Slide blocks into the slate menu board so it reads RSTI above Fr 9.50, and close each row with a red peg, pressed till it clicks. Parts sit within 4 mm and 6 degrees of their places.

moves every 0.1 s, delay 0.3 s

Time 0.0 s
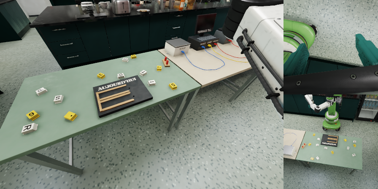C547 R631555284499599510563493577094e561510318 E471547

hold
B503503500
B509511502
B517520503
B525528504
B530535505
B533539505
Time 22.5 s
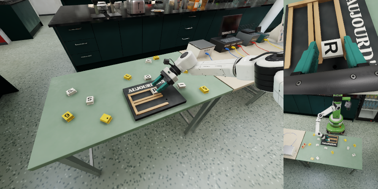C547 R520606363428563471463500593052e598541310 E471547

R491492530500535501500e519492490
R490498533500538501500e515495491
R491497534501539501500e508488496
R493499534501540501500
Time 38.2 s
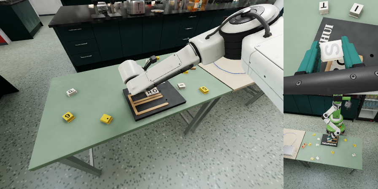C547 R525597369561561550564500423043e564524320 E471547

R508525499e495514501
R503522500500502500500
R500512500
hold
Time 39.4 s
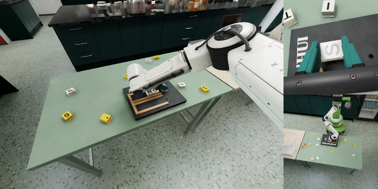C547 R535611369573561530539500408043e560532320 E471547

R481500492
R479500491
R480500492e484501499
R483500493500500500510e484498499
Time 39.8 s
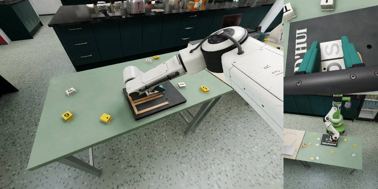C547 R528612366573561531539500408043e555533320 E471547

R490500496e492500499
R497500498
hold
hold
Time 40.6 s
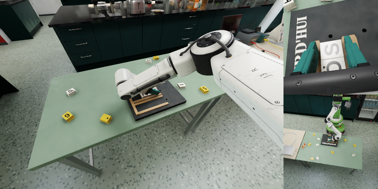C547 R522613363573561530539500408053e550535320 E471547

hold
R500488500
R501476501500499500500
R505468506500494500500
R509469513500488500507
R514477522500479500500e529469498
R518488529500472500500
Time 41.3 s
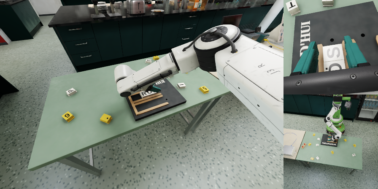C547 R523604364572561533542500409053e553529320 E471547

R521494532500468500500
R520496531500467500500e551489492
R519498531500467500500e559498488
R519499531500467500500e562509484
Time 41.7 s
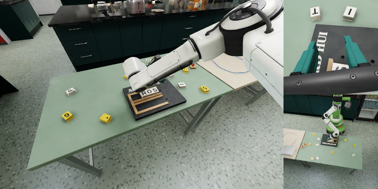C547 R530597376555561557572500431060e568517319 E471547

R519500530500467500500
R519500529501466501500e557507476
R519501529501466501500e554514474
R519502528500467501500
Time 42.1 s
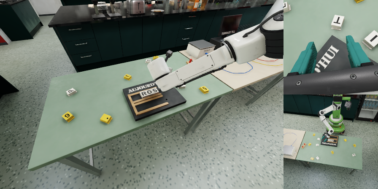C547 R538597388523561576596499472060e592519313 E471547

R518501527500467501500
R519503526500466501500
R520505525501466501500
R519507523501469501500
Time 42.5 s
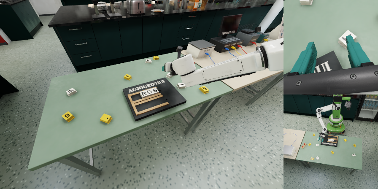C547 R545598400485561578598500520060e609523303 E471547

R515516517500476501500
R510525511500483500500
R505528506500491500500
R502523503
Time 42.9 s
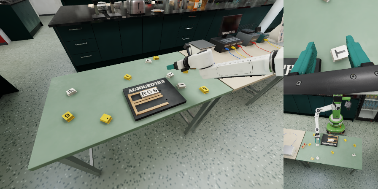C547 R553603410451561563579500562060e613531302 E471547

R500513500
hold
hold
R498506503
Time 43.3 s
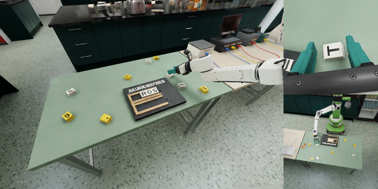C547 R554611411448560560575500566060e610541303 E471547

R496513506
R496517505
R499514503
R500509500
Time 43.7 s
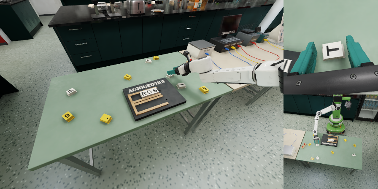C547 R553614412448560560576500565060e608544303 E471547

hold
hold
R500499500500500500474
hold
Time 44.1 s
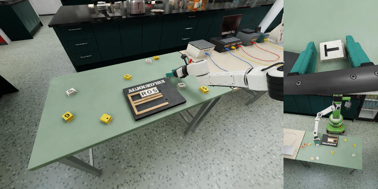C547 R553618413448560560576500565060e606547304 E471547

hold
R500500500
hold
hold
hold
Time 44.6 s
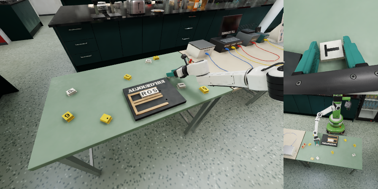C547 R553618413448560560576500565044e606547304 E471547

hold
R500488500
R500475500
R500461499500502500500
R498456496500505500500
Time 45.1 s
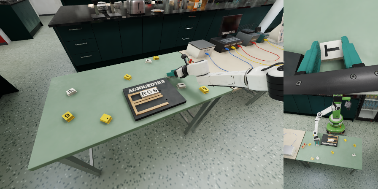C547 R553615413448560561576500565043e607546304 E471547

R496462491500514500500
R492475485500523500500
R490486480500530500500
R490493477500534500500e490475505
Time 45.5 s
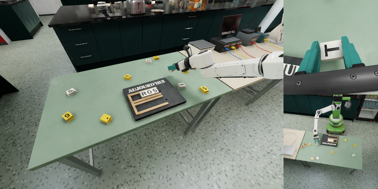C547 R551599410457560567584500554043e611530303 E471547

R490497474500536500500e481483511
R490499473500536500500e477498515
R490499472500536500500e472508518
R489501471499537499500e465512521
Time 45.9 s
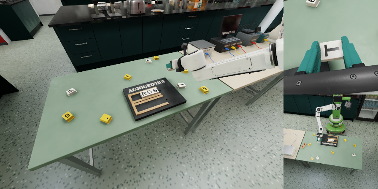C547 R548596402488560579599501514043e608519304 E471547

R489501470499537499500e458512522
R489501469500537499500e455513521
R488502468500537499500e453514519
R486503468499537500500
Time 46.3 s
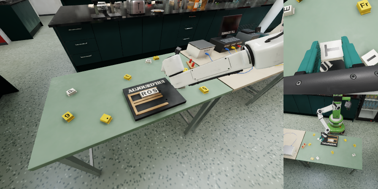C547 R543596388534561572590501456043e595523312 E471547

R486505468499536500500e452514513
R487508469500533499500e451503510
R490516476500525499500e458498507
R493524485499516500500e468500504
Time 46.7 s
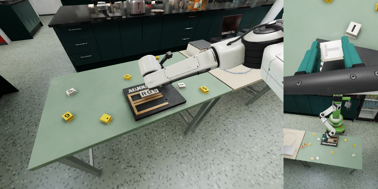C547 R538597374566561545556500417043e576529318 E471547

R497526493499508501500e480504502
R498522498
R499512500
R500504500
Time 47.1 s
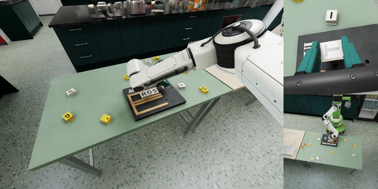C547 R536607369574560530538500408043e562529320 E471547

hold
hold
hold
R499505500
R499510500
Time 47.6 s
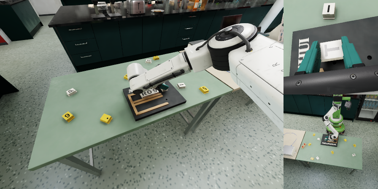C547 R536609369573561530539500408043e561531320 E471547

R496510498
R492506497
R488502495
R485500494
R482500492
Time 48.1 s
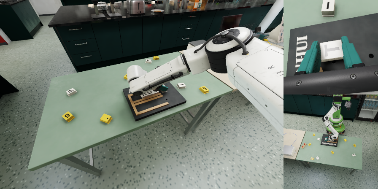C547 R535612368574561530538500408043e559534320 E471547

R480500491
R481500491
R483500493500500500510
R490500496
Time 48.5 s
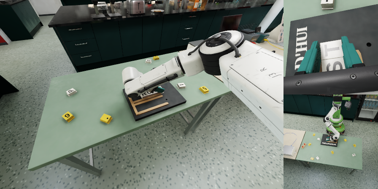C547 R528613366573561531539500408043e554536320 E471547

R496500498
Re499498500
hold
hold
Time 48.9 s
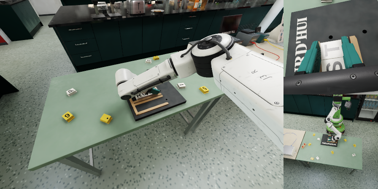C547 R522613363574560530539500408048e551537320 E471547

hold
R500489500
R501477501e501477501
R505469502500501500500
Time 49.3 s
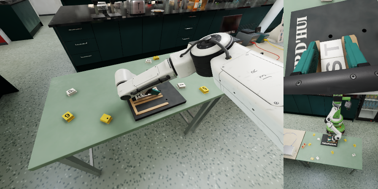C547 R522613363574560531539500408053e550536320 E471547

R511468504500502500500e506469500
R525476509500504501500e518474499
R539486515500505501500e528485499
R551495520499507501500e533495499
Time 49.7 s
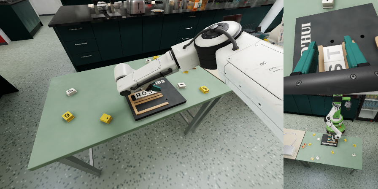C547 R523603364574561530538500407053e552525320 E471547

R555496522500508501500e531494498
R556500522500508501500
R555502521500507501500
R550506519500506501500
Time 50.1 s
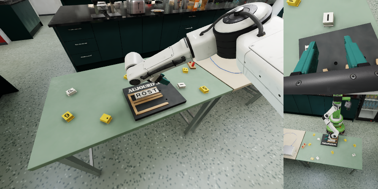C547 R544598372575562522528500404053e565521320 E471547

R541510516500505501500
R526518510500504501500
R512524504500502500500
R504525501
